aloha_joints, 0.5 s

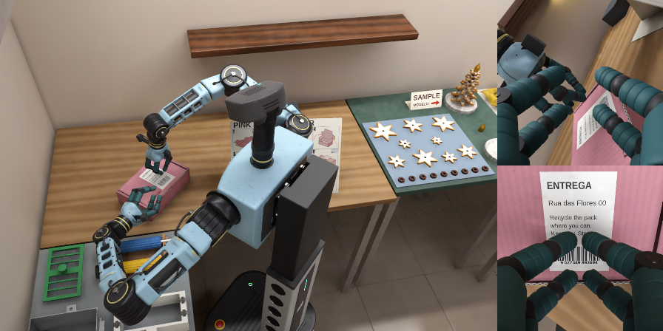R joints 108 9 -111 87 -76 72 -20, 478 22 134, 10 0 -99, 6 -100 0, 3, tips 19 -10 131, 19 9 131, -19 10 131, -19 -10 131. L joints 23 76 -50 111 -8 55 99, 389 145 169, 7 -100 0, -53 -4 -85, 23, tips 18 19 131, 19 -19 131, -19 -19 131, -19 19 131. Torso joints 713. Base. Camera -394 762 1351, 37 -57 -73, -82 -57 3
[0.410, 1.334, -0.881, 1.940, -0.145, 0.962, 1.721, 0.20, 0.018, 0.019, 0.131, 0.019, -0.019, 0.131, -0.019, -0.019, 0.131, -0.019, 0.019, 0.131, 1.892, 0.153, -1.937, 1.510, -1.325, 1.253, -0.351, 0.02, 0.019, -0.010, 0.131, 0.019, 0.009, 0.131, -0.019, 0.010, 0.131, -0.019, -0.010, 0.131, 0.713, 0.000, 0.000, 0.000]

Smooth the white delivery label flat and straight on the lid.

[0.367, 1.471, -0.845, 1.971, -0.045, 1.042, 1.594, 0.63, 0.018, 0.042, 0.131, 0.019, -0.044, 0.131, -0.019, -0.043, 0.131, -0.019, 0.044, 0.132, 1.971, 0.457, -1.950, 1.624, -1.310, 1.314, -0.547, 0.63, 0.019, -0.044, 0.131, 0.019, 0.044, 0.131, -0.019, 0.043, 0.131, -0.019, -0.043, 0.131, 0.713, 0.000, 0.000, 0.000]
